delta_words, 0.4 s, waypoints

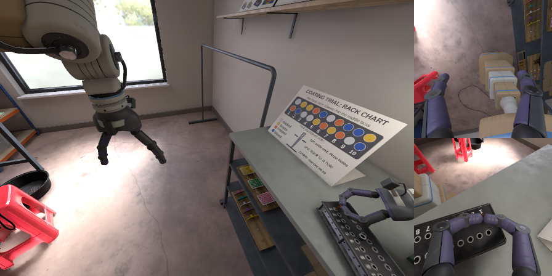R 411 450 253, -69 66 29, 39 0 92, 0, tips 0 -9 130, 0 8 131. L -191 277 282, 0 100 0, 100 0 3, 126, tips 0 75 146, 0 -74 147. Base. Head -2 36. Camera 1335, 0 59 81, 100 0 0

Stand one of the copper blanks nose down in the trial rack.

R down 2 tipnear 1 tipright 2t500505497i500492496 L right 0 tipaway 0
